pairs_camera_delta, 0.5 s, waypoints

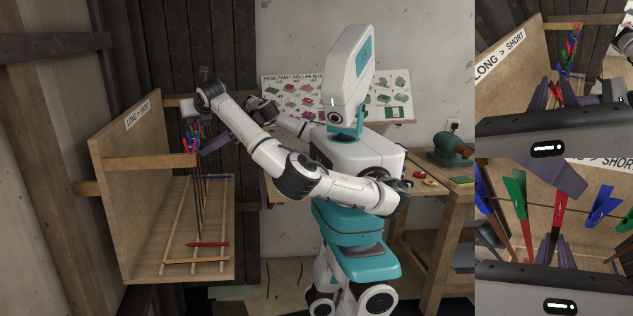R -115 -25 1051, -84 50 20, -1 -39 92, 17. L -141 -131 1012, -29 13 95, 93 -20 31, 27. Base. Camera 1658, -5 -92 -39

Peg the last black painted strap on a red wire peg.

R: position x=-2 y=-7 z=-3 rotation rx=+0.1 ry=+0.0 rz=+0.1 grip=-17 | L: position x=+1 y=+2 z=-1 rotation rx=-1.2 ry=-0.2 rz=+0.7 grip=+37 | base forward=+0 left=+0 turn_left=+0.0
